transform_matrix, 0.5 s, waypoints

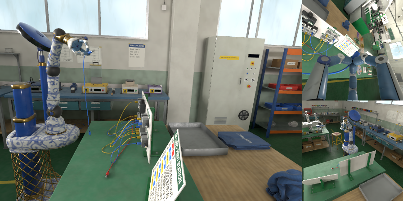R 405 -328 638, 77 -48 -42, -27 -84 46, 5, tips 0 -10 133, 9 5 131, -8 6 133. Base. Camera 640 -1497 647, 13 96 -24, 99 -12 4
matrix: 0.575 -0.272 0.772 0.405 0.241 -0.845 -0.478 -0.328 0.782 0.461 -0.420 0.638; gripper: 0.005; thumb: 0.000 -0.010 0.133; index: 0.009 0.005 0.131; middle: -0.008 0.006 0.133
base: 0.000 0.000 0.000

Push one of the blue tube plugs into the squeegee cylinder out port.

matrix: 0.564 -0.492 0.664 0.393 0.147 -0.731 -0.666 -0.402 0.813 0.473 -0.340 0.635; gripper: 0.000; thumb: 0.000 -0.008 0.131; index: 0.009 0.005 0.130; middle: -0.004 0.003 0.130
